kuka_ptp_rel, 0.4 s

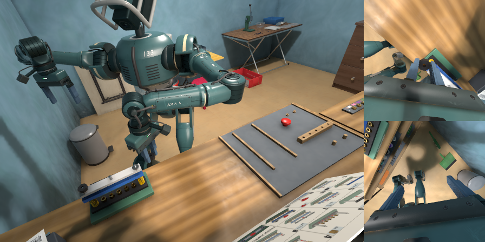R joints 129 65 -101 124 -63 100 -120, 330 -255 310, 0 0 -100, 0 -100 0, 110. L joints 85 35 -81 99 87 -96 133, 462 133 167, -1 0 -100, 94 -34 -1, 27. Torso joints 310. Base. Camera 842 384 623, -76 -24 -60, -20 97 -13

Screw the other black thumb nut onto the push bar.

R: PTP_REL {A1 -0.28, A2 0.10, A3 -0.21, A4 0.26, A5 -0.36, A6 -0.34, A7 0.04}
L: PTP_REL {A1 0.38, A2 -8.09, A3 -1.05, A4 -8.83, A5 -0.89, A6 0.83, A7 2.25}
L: GRIP(17.9)
SET_torso({t1 2.8})
